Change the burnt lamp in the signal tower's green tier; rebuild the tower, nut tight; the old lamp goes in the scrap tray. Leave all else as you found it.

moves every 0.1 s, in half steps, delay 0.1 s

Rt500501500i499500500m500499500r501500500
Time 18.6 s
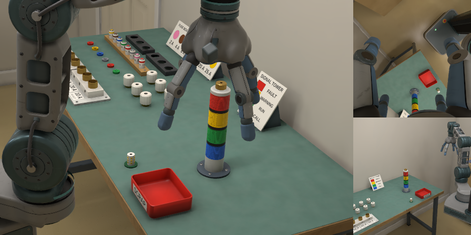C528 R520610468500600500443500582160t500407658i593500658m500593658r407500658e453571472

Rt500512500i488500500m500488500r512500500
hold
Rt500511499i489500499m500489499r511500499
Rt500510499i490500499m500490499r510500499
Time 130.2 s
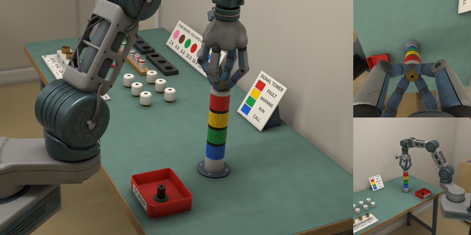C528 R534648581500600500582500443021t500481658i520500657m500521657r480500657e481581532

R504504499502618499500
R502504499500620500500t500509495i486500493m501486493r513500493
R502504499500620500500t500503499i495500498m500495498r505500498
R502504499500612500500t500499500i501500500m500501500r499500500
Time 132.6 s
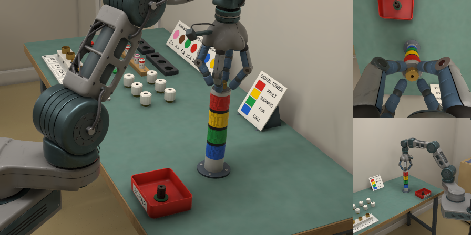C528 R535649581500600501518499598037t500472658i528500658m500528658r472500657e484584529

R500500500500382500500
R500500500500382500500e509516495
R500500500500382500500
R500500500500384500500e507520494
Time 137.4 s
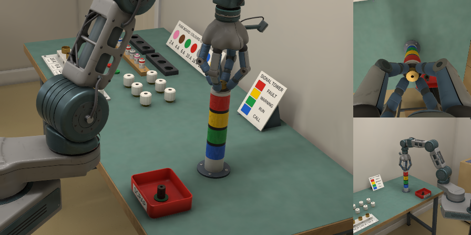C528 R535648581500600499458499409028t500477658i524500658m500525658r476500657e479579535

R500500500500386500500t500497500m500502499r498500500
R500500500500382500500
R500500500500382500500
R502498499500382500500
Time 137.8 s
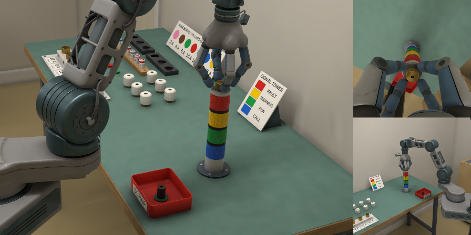C528 R534648581500600499532499405038t500472658i528500658m500528657r472500657e480580534

R500498500500382500500e509508489
R500500500500382500500
R499500498501382502500
R500500500501382502500
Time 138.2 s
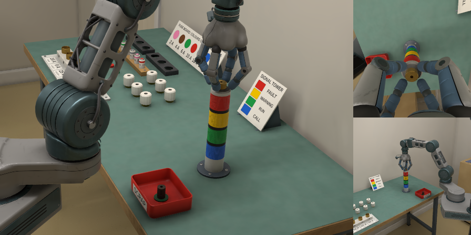C528 R535648581501600500593499463037t500472658i528500658m500528657r472500657e481581532

R501500502500382500500
R500500500500384500500
R500500500500384500500
R500500500500382500500
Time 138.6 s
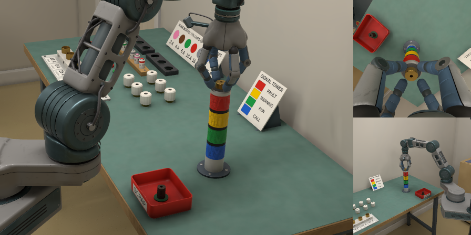C528 R534648581500600500588500547037t500472658i528500658m500528657r472500657e482582531

R500500500500382500500e508510491
R500500500500382500500
R499500498500384500500
R500500500500384500500
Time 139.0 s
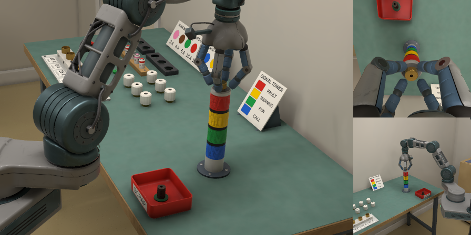C528 R535648581500600501510499600037t500472658i528500658m500528657r472500657e484584529

R499500502500382500500
R500500500500382500500
R500500500500382500500
R500500500500384500500
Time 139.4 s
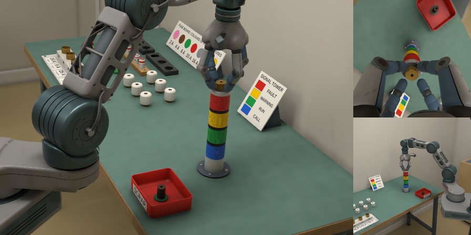C528 R534648581499600500438499579037t500472658i528500658m500528657r472500657e485585529

R500500500500384500500e510528493
R500500500500382500500
R500500500502382499500
R500502500502390499500
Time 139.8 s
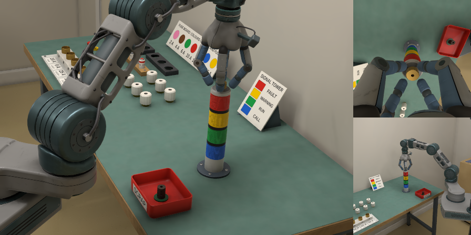C528 R534648581499600500400499504037t500472658i528500658m500528657r472500657e487590528

R500502500500432500500
R499500498500476500500
hold
hold
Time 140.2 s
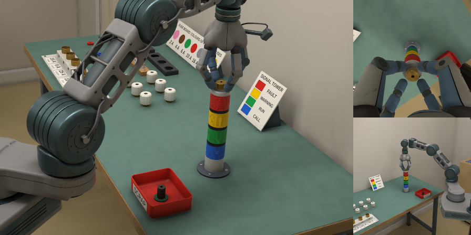C528 R535648581500600500412500453037t500472658i528500658m500528657r472500657e489592527

hold
hold
R500502500t500506500i495500500m500495500r504500500
R502502499
R502500499500502500500t500506500i495500500r504500500
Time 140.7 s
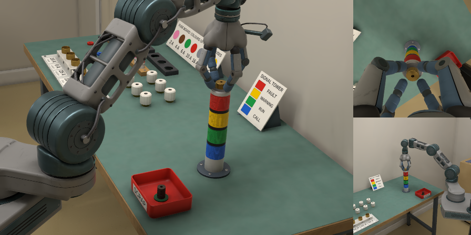C528 R534648581500600500412500453036t500473658i527500658m500528657r473500657e489592527

Rt500506500i495500500m500495500r504500500
Rt500506500i495500500m500499500r504500500
R500500500500508500500t500501500i499500500r504500501
R498500501500548500500t500503499i498500499m500498499r501500500
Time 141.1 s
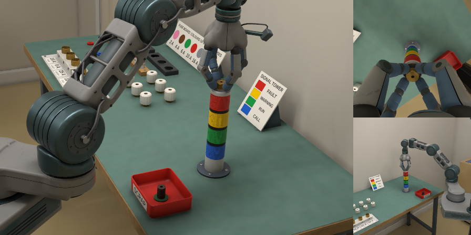C528 R535648581500600500411500454025t500480659i522500658m500524658r477500657e489592527

R498502501500592500500t500507497i491500496m500490496r507500497e483490505
R500500500500614500500t500512494i483500492m500484493r513500493
R498498501500618500500t500514493i479500490m500480491r517500491e482476511
R498498501500618500500i480500490
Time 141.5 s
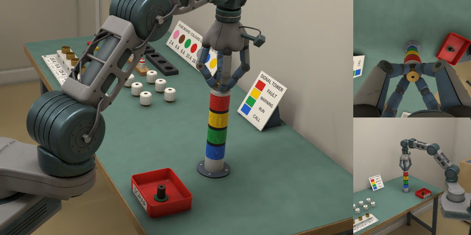C528 R535649581500600500402500519022t500481658i521500658m500522657r480500657e486589528

R498498501500618500500
R499498502500618500500
R499498502500618500500
R499498502500616500500
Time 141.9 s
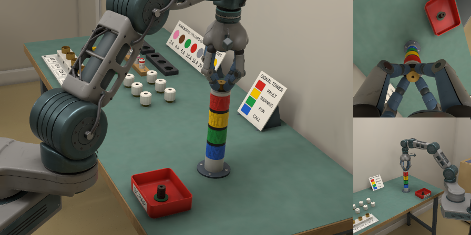C528 R535649580500600500442500581021t500482658i521500658m500522657r480500657e485587528

R499498504500616500500
R499498504500618500500
R501498504500618500500
R501498504501618498500
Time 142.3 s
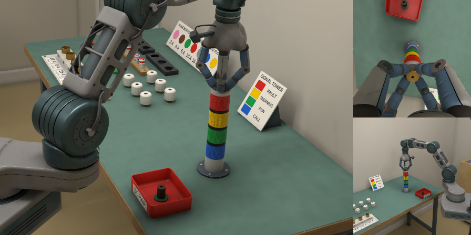C528 R534649580499600500535500594021t500481658i521500658m500522657r480500657e484584529

R501498504501618498500
R504498505500618500500
R504500505500618500500
R503498503501616498500
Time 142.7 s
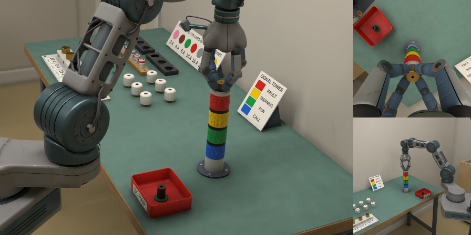C528 R534649580500600500590500544021t500481658i521500658m500522657r480500657e482582531

R503498503501616498500
R505500503500618500500e499500504
R505498503500618500500
R504498501502618499500
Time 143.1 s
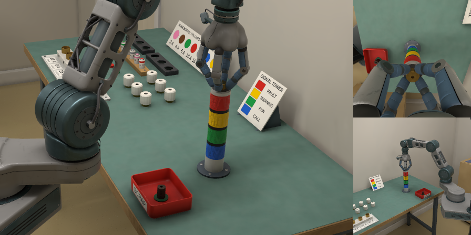C528 R534649581500600500592500460021t500481658i520500658m500522657r480500657e481581532

R504500501501618498500
R504500501499618498500
R504498499500618500500t500510495i485500493m500486493r512500494e499500504
R502498499500618500500t500503498i495500498m500495498r504500498
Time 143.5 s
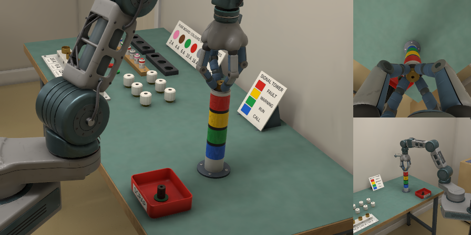C528 R534649581500600499529499404021t500482658i520500658m500522657r480500657e480580534

R502500499500610500500t500499500i501500500m500501500r499500500
R502500499500570500500t500497500i503500500m500503500r497500500
R502500499500518500500t500495500i505500500m500505500r495500500
R499500498500456500500t500491500i507500500m500507500r492500500
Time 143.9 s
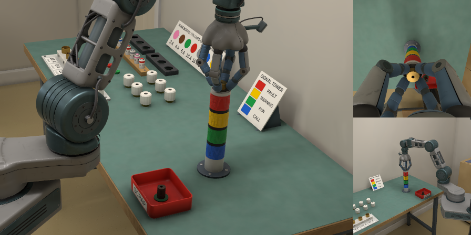C528 R535649581500600500458499409025t500480658i523500658m500524658r478500657e479580535

R498500501500408500500i505500500m500504500r493500500
R500500500500386500500t500496500m500501500r498500501
R500500500500382500500e509506487
R500500500500382500500t500501500r501500500
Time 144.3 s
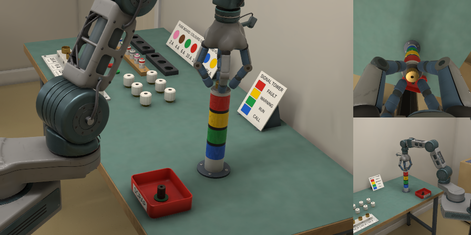C528 R535649581500600499510499401039t500471658i528500658m500529658r471500657e480580534

R499500498500382500500
R501498502500382500500
R501498502500382500500
R499500498501382502500
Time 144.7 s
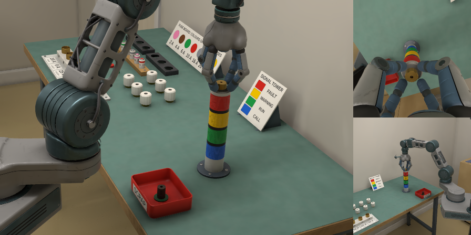C528 R535649581501600500583499444037t500472658i528500658m500528658r472500657e481581532

R499500498501382502500
R500500500500382500500e507510490
R500500500500384500500
R500500500500384500500
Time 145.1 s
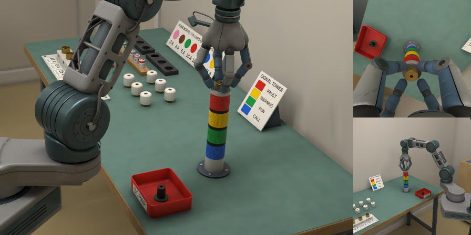C528 R535649581500600500596500527037t500472658i528500658m500528658r472500657e482582531

R501500502500382500500
R500500500500382500500
R499500498500382500500
R500500500500382500500
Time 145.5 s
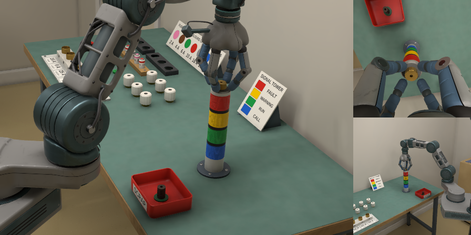C528 R535649581500600500541500591037t500472658i528500658m500528658r472500657e483583530

R501500502500384500500e509514495
R500500500500384500500
R499500498500382500500
R498500501500382500500
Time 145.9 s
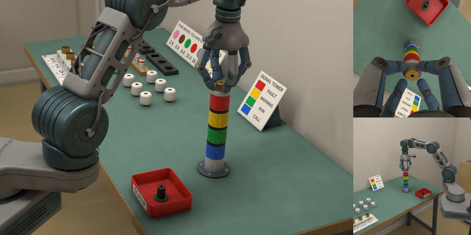C528 R535649581500600500457499590037t500472658i528500658m500528658r472500657e485586529

R501500502500384500500
R500500500500384500500
R500500500500382500500
R500500500500382500500
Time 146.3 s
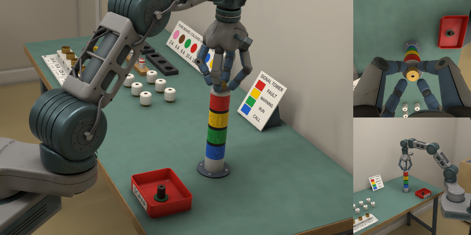C528 R535649581499600500403499526037t500472658i528500658m500528658r472500657e486589528

R500502500500390500500
R500502500502432499500
R500502500502476499500
R499500498
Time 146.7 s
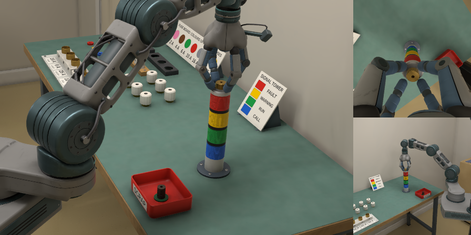C528 R535649581500600499411500454037t500472658i528500658m500528658r472500657e490593527

hold
Rt500506500i494500500m500494500r505500500
R500498500
R499496498t500506500i494500500m500494500r505500500
